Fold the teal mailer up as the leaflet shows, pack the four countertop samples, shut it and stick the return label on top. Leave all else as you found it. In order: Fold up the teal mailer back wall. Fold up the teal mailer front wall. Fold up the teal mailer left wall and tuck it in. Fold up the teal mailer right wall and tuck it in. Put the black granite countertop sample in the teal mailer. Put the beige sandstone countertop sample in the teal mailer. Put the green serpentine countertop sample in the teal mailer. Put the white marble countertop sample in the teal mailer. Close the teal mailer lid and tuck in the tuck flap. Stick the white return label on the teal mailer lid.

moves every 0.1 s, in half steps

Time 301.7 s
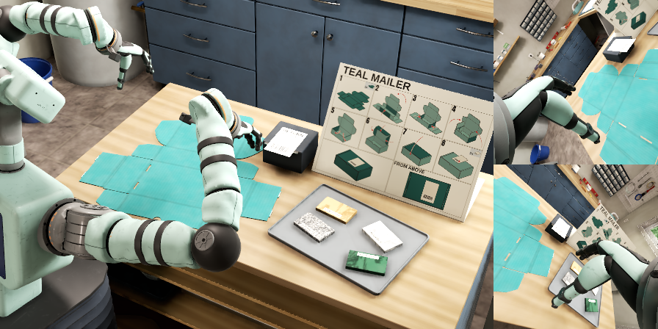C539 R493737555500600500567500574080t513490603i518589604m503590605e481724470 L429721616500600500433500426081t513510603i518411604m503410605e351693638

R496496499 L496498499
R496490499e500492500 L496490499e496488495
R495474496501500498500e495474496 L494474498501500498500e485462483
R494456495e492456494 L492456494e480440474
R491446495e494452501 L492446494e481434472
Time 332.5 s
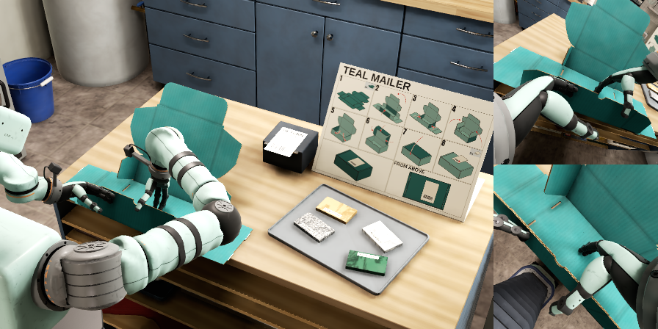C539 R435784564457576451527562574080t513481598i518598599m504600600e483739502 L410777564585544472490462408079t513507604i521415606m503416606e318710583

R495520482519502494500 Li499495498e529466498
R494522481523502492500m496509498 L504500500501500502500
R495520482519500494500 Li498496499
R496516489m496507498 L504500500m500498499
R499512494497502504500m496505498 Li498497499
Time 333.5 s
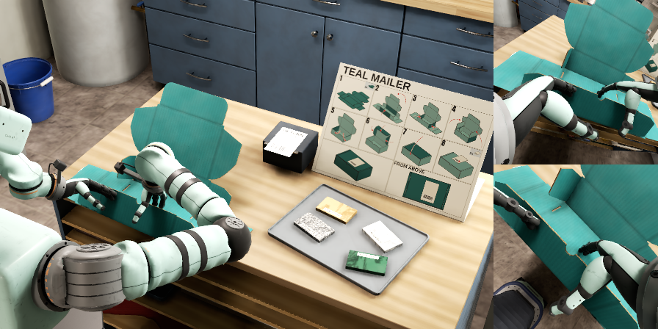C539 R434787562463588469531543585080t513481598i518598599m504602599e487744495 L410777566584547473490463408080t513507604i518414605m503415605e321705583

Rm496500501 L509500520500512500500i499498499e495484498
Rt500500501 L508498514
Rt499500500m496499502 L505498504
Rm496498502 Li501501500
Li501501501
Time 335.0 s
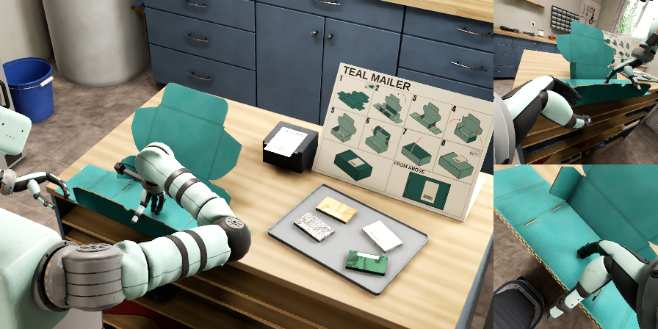C539 R434787561463587468531544584080t514475596i518595601m504591602e487744495 L378781574572554455445504417032t513484605i517439606m504439605e282711568

Rt499510504i500494502m499504499 L480510563517516507500t499500500i500501500m500501500e507490505
L515512565515518507500t500499500e541496530
L546514550514516508500
Rt499507502 L566508512521514509500
L566500480524512507500
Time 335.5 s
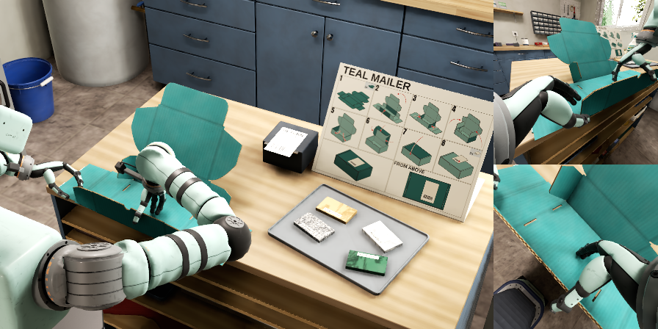C539 R434787562463587467531545584080t513484600i518589603m504590602e487744495 L384785586562565455433512427030t513482605i517440606m504440605e291711574

L538498477516508505500
Rt500503501
Rm499504500
Ri500499501
Rt500502501 L502498499
hold
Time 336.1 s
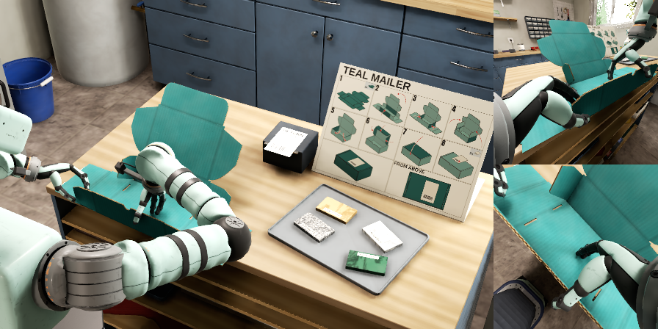C539 R434787562463587468530545584080t513487601i518588604m504591602e487744495 L389785583559569457430516430030t513482605i517440606m504440605e291714574

Rt500501501 Le494516497
Rt500499500i500501499 Le481532490
Rt500498499i500502499m499504500 Le477536487
Rt500498499i500503499 Le484528491
Rt500498499m499505500 Le489524492
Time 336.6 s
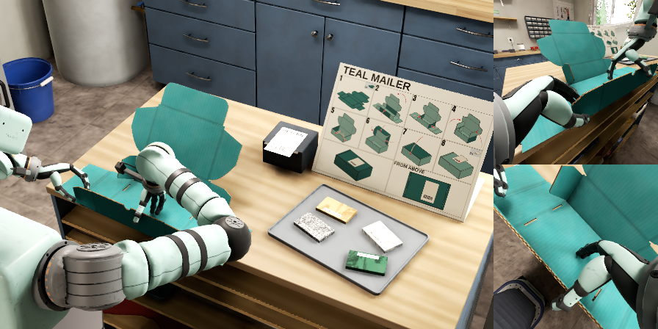C539 R434787562463587468531544584080t513485600i518590603m504591602e487744495 L389785583559569457430516430030t513482605i517440606m504440605e287721572

hold
Ri500501500 Le495514496
hold
Le496512497
hold
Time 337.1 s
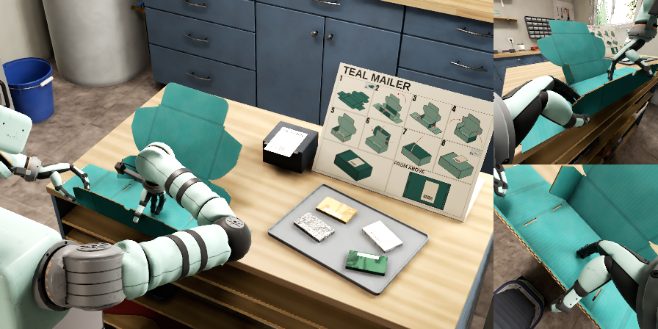C539 R434787562463587468531544584080t513483600i518592603m504591602e487744495 L389785583559569457430516430030t513482605i517440606m504440605e285724571

Le496508497
Rt499500500
Le495512496
hold
hold
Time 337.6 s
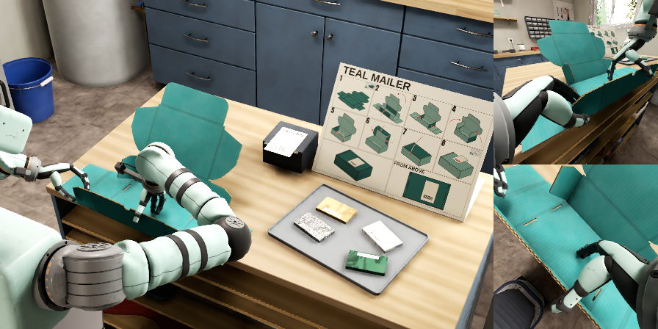C539 R434787562463587468531544584080t513483600i518592603m504591602e487744495 L389785583559569457430516430030t513482605i517440606m504440605e284727570

hold
L504498503501502502500
R500508496 L506496506503504501500
R500510496 L508496511505506502500
R500512496 L515496515511508503500
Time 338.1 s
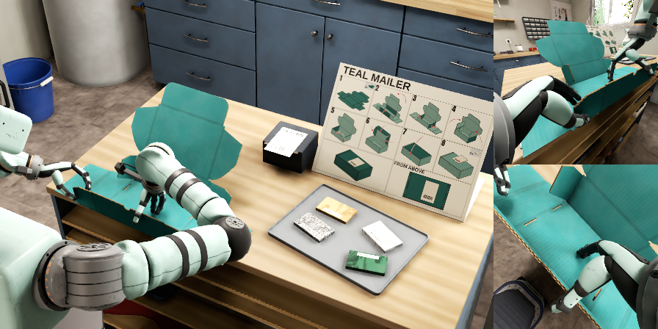C539 R434787562463587468531544584080t513483599i518592603m504592602e487744495 L390785585557570457428517432030t513482605i517440606m504440605e285726571

L532494526523514505500
L550492534531520506500
L565494528532526505500
L573496512530528504500e567506532
L571498488521532509500
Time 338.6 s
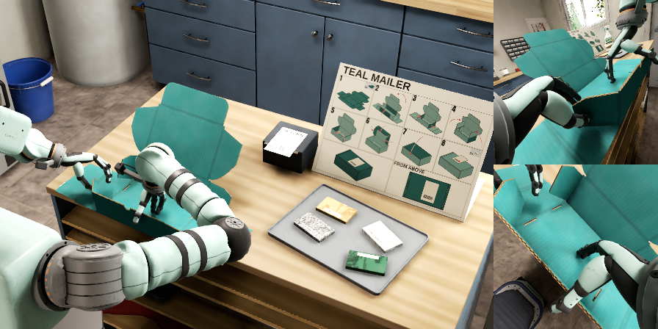C539 R434787562463587469531543585080t513483599i518592603m505591601e487744495 L403785591546582466416528454031t513483605i517440606m504440605e300725579

L566502471508536514500t500498500
L558506457490534515500t500498500
L549508448476526515500
L533510439472518515500
L517510439475512516500
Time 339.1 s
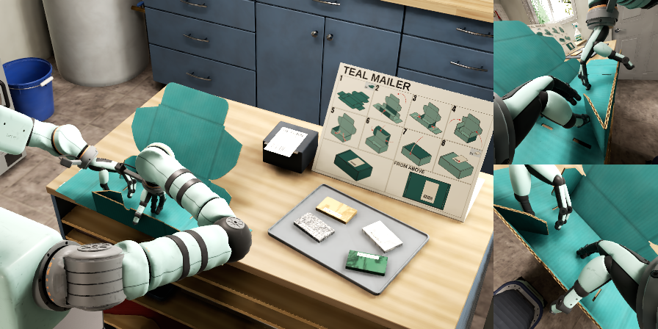C539 R434787562463587469531543585080t513483599i518592603m505591601e487744495 L416787581525583450404515477029t512482605i517440606m504440605e319724584

L505506459483508511500
L500496491495502503500
L489480526501492493500t502501500
L478460551501482486500t503502500
L472440549496478489500
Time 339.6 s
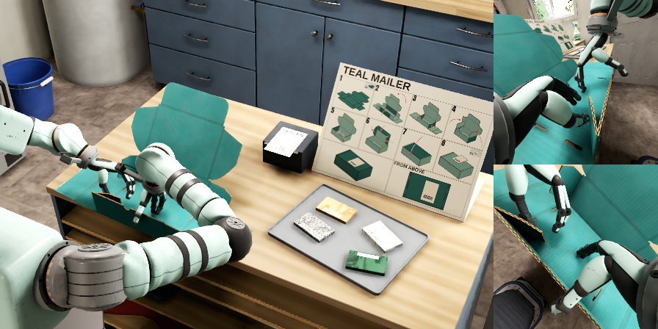C539 R434787562463587469531543585080t513482599i518592603m505591601e487744495 L415784580525578443404512474029t512481604i517440606m504440605e317724583

L468432533491474491500
L453448519485472493500t500501500
R500510496 L434470509481474494500t499500500
L421486505478474494500
L413496504477474492500
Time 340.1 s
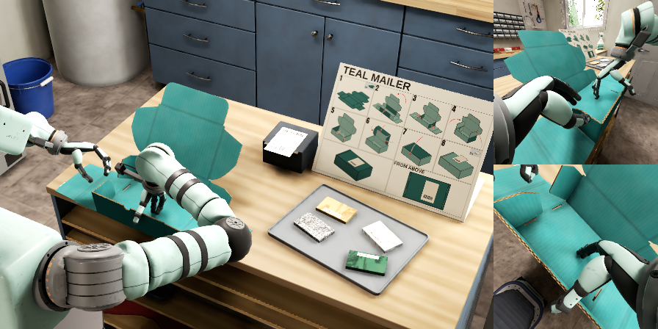C539 R434787562463587469531543585080t513483599i518592603m505591601e487744495 L400772585545567441415512449030t513482604i517440606m504440605e297719578

L411500501476474493500
L418502499477474495500
L450500500486484496500
hold
hold
